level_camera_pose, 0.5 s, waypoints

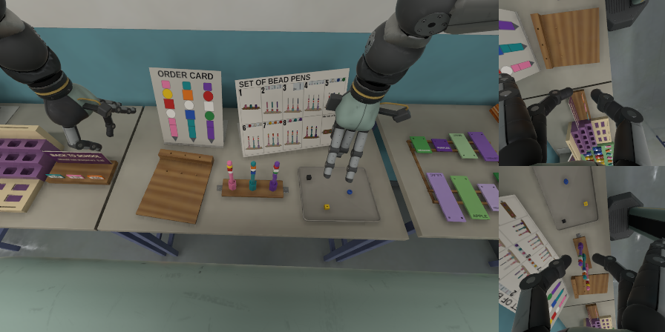R 208 420 321, -4 100 -1, -18 -1 -98, 32, tips 0 -26 145, 23 101 131, 0 24 146, -23 98 133. L -362 424 336, 1 100 0, -33 0 -94, 27, tips 0 23 144, 23 -100 131, 0 -22 146, -23 -102 129. Base. Head 2 59. Camera 758, 0 86 52, 100 0 0
R552605330496600499482499402032t500500500i500500500m500500500r500500500 L410606334501600500467500406027t500500500i500500500m500500500r500500500 B500500500 E500500

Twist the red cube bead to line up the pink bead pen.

R575597328498600498485498401032i500503497r500504496 Li500498498
